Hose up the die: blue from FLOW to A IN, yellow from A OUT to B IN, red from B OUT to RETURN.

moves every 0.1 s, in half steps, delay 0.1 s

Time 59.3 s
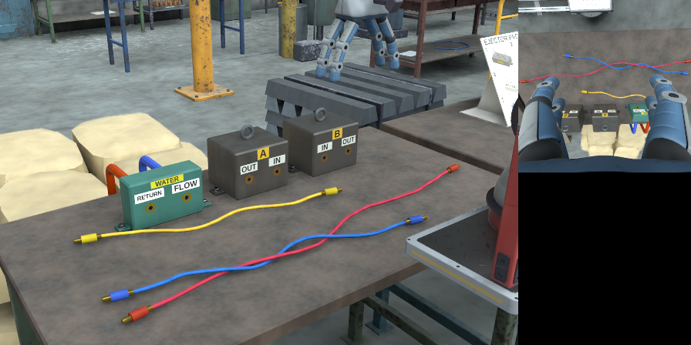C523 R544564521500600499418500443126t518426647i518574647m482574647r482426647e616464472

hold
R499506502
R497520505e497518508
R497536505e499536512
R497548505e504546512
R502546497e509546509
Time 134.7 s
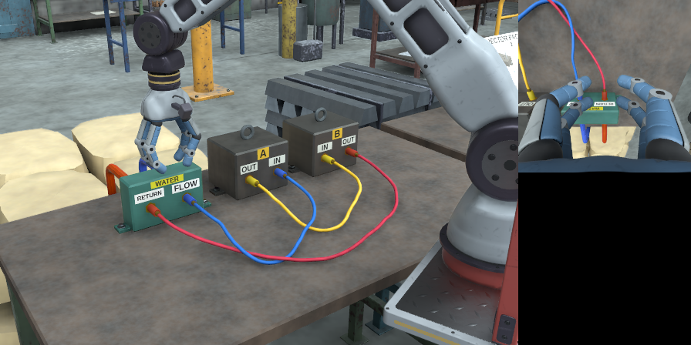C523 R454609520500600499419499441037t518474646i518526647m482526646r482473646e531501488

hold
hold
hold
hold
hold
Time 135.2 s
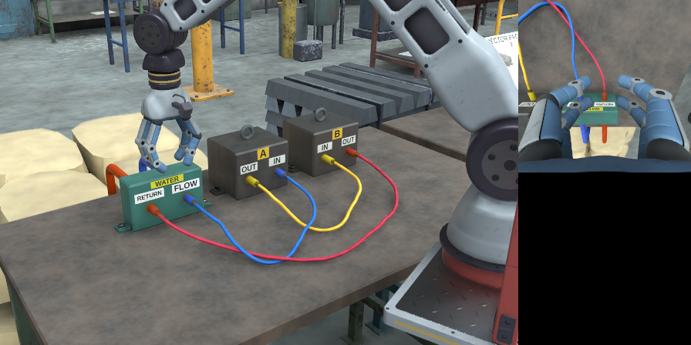C523 R455609520500600499419499441037t518474646i518526647m482526646r482473646e531501488

hold
hold
hold
hold
hold
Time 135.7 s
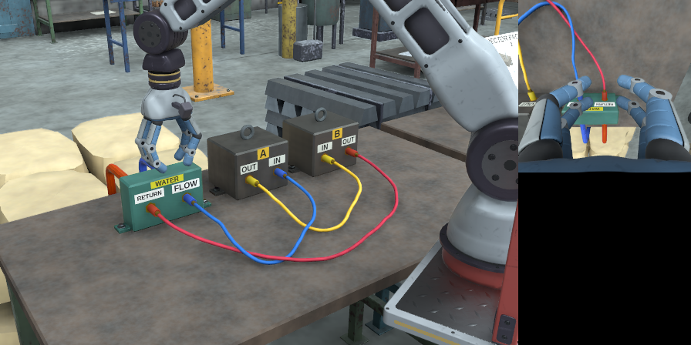C523 R455609520500600499419499441037t518474646i518526647m482526646r482473646e531501488

done
